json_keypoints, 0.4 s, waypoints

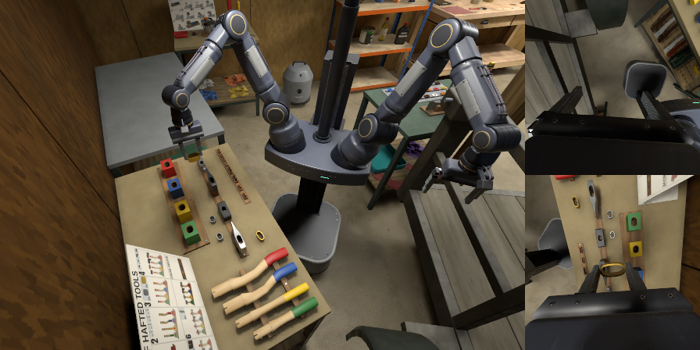R 374 -426 1084, 12 12 -99, 71 -71 0, 46. L 282 433 1115, 0 0 -100, 0 -100 0, 110. Base. Camera 936 71 1746, -62 -24 -74, -35 94 -1
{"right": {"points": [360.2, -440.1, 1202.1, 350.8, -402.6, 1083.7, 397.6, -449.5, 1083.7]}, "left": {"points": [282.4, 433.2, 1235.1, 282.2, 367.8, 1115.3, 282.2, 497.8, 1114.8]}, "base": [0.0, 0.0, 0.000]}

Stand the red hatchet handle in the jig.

{"right": {"points": [359.5, -443.0, 1201.3, 353.8, -408.6, 1083.1, 393.6, -448.5, 1083.0]}, "left": {"points": [281.9, 430.9, 1236.0, 281.8, 365.8, 1116.0, 281.8, 495.8, 1115.9]}, "base": [-16.5, -24.8, -0.187]}
